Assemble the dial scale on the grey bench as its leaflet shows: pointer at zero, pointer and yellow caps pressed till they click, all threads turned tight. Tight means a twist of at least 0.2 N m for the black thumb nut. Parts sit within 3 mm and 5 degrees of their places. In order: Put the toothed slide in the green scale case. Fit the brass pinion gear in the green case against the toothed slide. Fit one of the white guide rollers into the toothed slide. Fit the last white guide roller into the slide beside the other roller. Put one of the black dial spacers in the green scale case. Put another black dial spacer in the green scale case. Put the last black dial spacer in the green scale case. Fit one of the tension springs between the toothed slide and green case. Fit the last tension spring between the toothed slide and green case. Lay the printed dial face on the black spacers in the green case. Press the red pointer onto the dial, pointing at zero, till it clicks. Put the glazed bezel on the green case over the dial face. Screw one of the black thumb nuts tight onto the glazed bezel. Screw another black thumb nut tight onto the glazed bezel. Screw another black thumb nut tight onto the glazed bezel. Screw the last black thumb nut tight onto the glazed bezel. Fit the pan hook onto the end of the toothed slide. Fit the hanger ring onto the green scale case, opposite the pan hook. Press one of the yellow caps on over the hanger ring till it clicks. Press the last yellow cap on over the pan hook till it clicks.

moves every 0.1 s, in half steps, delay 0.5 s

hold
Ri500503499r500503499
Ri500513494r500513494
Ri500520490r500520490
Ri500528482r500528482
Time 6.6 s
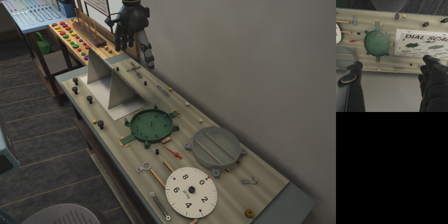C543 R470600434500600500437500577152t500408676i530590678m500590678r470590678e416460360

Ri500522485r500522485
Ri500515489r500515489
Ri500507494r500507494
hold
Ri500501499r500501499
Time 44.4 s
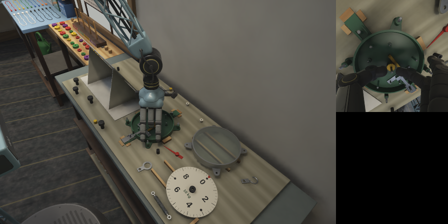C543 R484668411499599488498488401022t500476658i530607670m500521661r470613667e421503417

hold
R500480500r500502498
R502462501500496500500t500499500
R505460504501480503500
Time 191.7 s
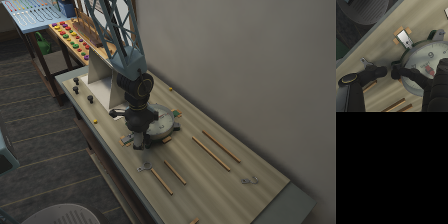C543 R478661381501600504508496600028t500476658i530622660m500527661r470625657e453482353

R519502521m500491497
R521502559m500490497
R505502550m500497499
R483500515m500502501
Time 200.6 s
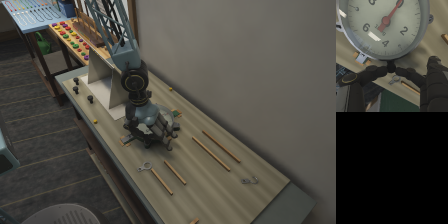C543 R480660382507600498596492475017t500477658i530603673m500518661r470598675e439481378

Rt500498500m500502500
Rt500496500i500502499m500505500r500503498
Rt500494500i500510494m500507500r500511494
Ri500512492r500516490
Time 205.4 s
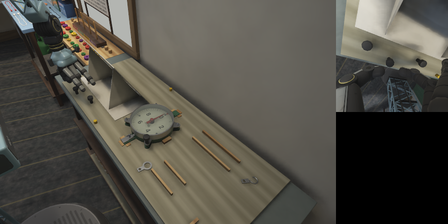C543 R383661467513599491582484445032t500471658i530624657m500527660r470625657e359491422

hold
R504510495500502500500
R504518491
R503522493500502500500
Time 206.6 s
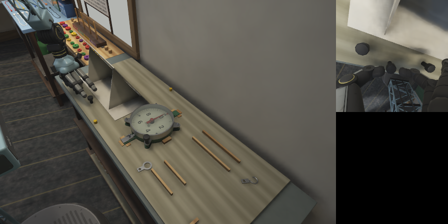C543 R383668466513599491581484443032t500471658i530624657m500527660r470625657e359495425

Rm500495500
Rt500503500m500495500
Rt500500499m500497499
Rt500502498i500497503m500496498r500498502
Rt500503497i500495505m500494497r500496503
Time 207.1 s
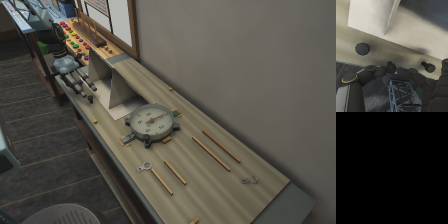C543 R383668467513599491581484443022t500476658i530624657m500521660r470625657e359495425

Rt500504498i500493506
Ri500496504r500497503
Rm500493497r500494505
R501498498t500505498i500497502m500492497r500492506
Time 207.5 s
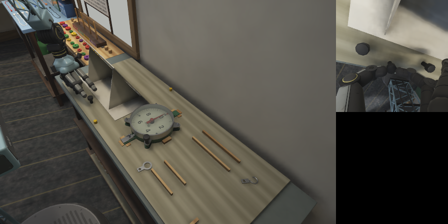C543 R383667466513599491581484443019t500477658i530624657m500519660r470625657e359495425

R503480499r500495504
R505458498t500506497i500497502m500491496r500496503e510468476
R509428495t500507497i500495503m500490495r500496503
R515404491i500494504m500489495r500497502
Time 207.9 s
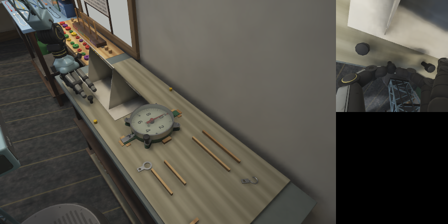C543 R383668466513599491581484443018t500477658i530618663m500519660r470621660e359495425

R518384492500498500500t500508496i500494504m500488494r500497502
R519376491i500495503m500487494r500497501
R522372489498498499500t500509496i500495503m500486493r500497502
R522370489498498499500i500496503r500496502
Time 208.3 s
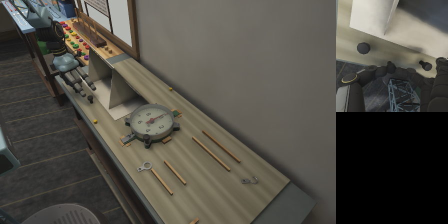C543 R384662466513599491581484443018t500477658i530615665m500518660r470614666e360489420

R524370488t500510495i500496502m500485492r500495503
R530374484498496499500i500496502m500484492r500495503
R551390476498494499500t500511494m500484491r500495503
R575410464497492501500i500497502m500483490r500495502
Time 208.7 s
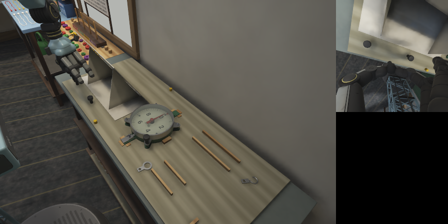C543 R387638464513599492581485444018t500477658i530608669m500518660r470609669e362473403

R597436454497492501500
R610454448498492499500t500512494i500496502m500481490r500496502
R615466446498490499500
R616470444498488499500t500513493i500496502m500480489r500497502
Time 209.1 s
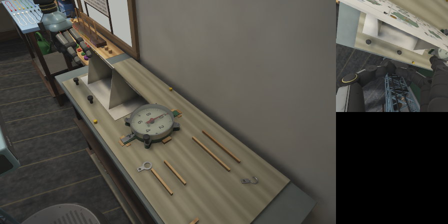C543 R393611461514599492583485446018t500477658i530603672m500518660r470604672e366460384

R617476442498488499500
R617484442500490500500i500497501r500497501
R618498445501490498500
R616512444499490497500
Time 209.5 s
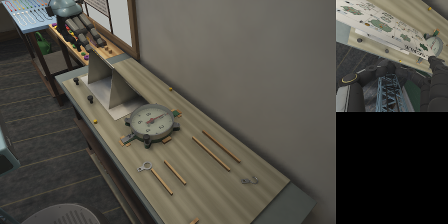C543 R410599453513599493585485450018t500477658i530601674m500518660r470600674e371456375

R611536446499490497500
R605556450501490498500
R601570451500490500500
R597574454498492499500
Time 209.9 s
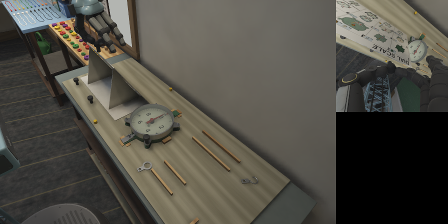C543 R438594440513599494590485458018t500477659i530596676m500518661r470596676e381454368

R592582456499492497500
R589588459501492498500
R587590458501492498500
R589588459501492498500
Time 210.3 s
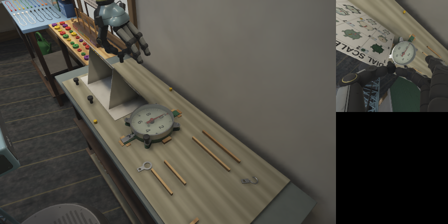C543 R458601431514599495592485465018t500477659i530595676m500518661r470595676e389456371

R586588460503492497500
R586590460503492497500
R584588459501492498500
R578582463501494498500
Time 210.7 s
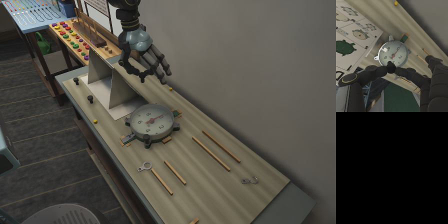C543 R478618421514599495595485471018t500477659i530595676m500518661r470595676e404464380

R562566471501496498500
R545548480503496499500
R529534488
R518526492501498498500
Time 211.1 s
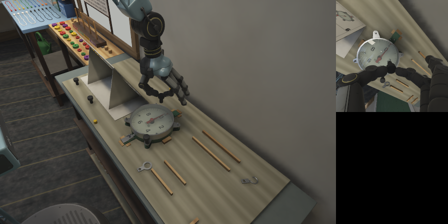C543 R499639411515599496596485477018t500477659i530595676m500518661r470595676e429479385

R508522497
R504520500
hold
hold
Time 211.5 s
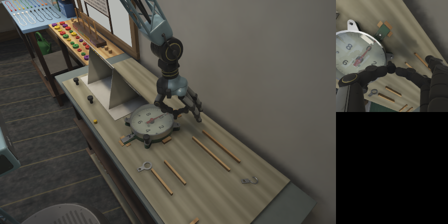C543 R511651406515599497597485481018t500477659i530595676m500518661r470595676e442487384

R500498500
hold
hold
hold
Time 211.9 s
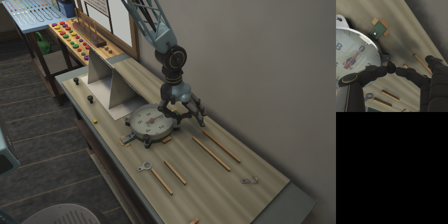C543 R513656405515599497597484481018t500477659i530595676m500518661r470595676e444490385

hold
R495502511
R492504520
R493504517
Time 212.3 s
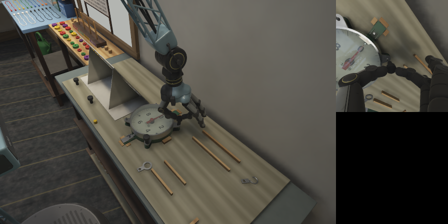C543 R513656405515599497597484481018t500477659i530595676m500518661r470595676e444490385

hold
R501502498
R501502498
R499504497
hold
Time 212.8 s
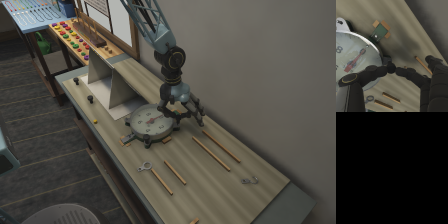C543 R512657408515599497597484481018t500477659i530595676m500518661r470595676e443491387

R501502498
R500504500
R500510500
R500514500
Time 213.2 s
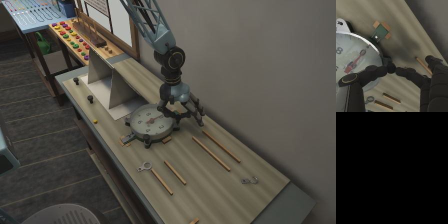C543 R512657407516599497597484481018t500477659i530595676m500518661r470595676e444491387

R500510500
hold
hold
hold
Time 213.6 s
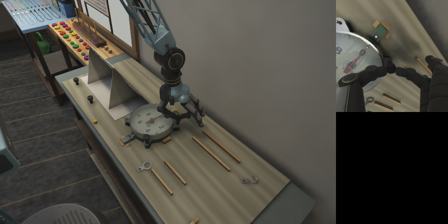C543 R512658407515599497597484481018t500477659i530595676m500518661r470595676e444492387

hold
R500502500500546500500t500516491m500476485e485510531
R500502500500588500500t500514493m500480488
R499502502500572500500t500505497m500492496
R499500502500530500500t500499500m500500501
Rm500501500
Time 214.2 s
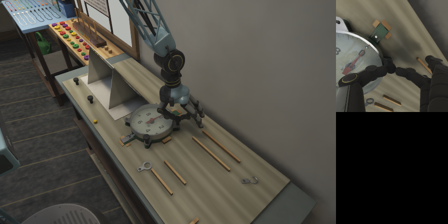C543 R512659407515599497597484481018t500477659i530595676m500518660r470595676e445492387

Rt500498500
R501504498507500509500m500502500e523500475
R502506496514500519500t500497500m500503500
R503508497513500516500t500496500i500508496m500506500r500508496e542504457
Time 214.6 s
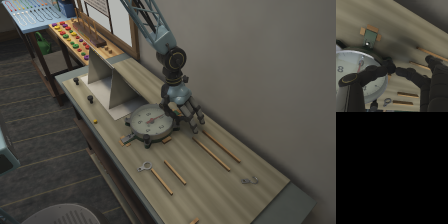C543 R511659407513599491580485443018t500477659i530595676m500518660r470595676e440495395

R499506502t500498500i500519490m500506500r500519490
R491504516i500520488m500503500r500520488
R488502523t500501500i500516489r500519488
R490500513t500501499i500512490r500513490
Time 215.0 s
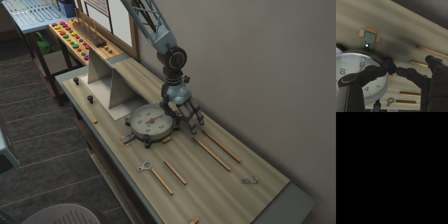C543 R511660407509599494580489442021t500475659i530595676m500520660r470595676e445495391

R490500498i500509493m500496499
R486500488m500493498r500505496
R478502485i500503498m500492498
R473502491i500501499m500491497
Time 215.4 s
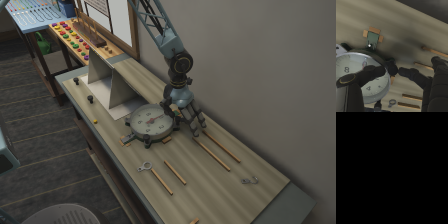C543 R511661409504600498581496441031t500473659i530613666m500527661r470613666e446496390

R476502496i500501499m500490497
R503502477m500488496
R534502455m500488496
R537502468m500493498
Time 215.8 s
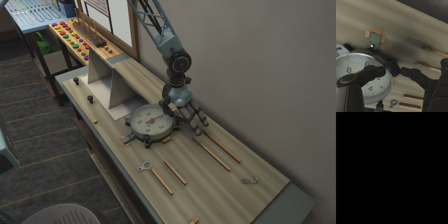C543 R509661408504600498581496441033t500473657i530623658m500530662r470624657e446495389

R521500502m500502501
R507498529m500505502
R511498537
R524500532500502500500
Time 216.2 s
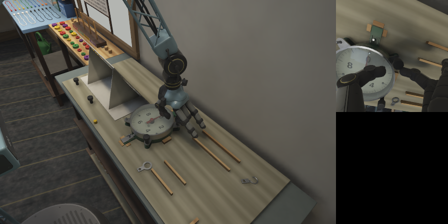C543 R508661404504600498581496441025t500473657i530624657m500522659r470625657e447494386

R530502521
R537500511t500503499
R533500503t500505499
R500500515
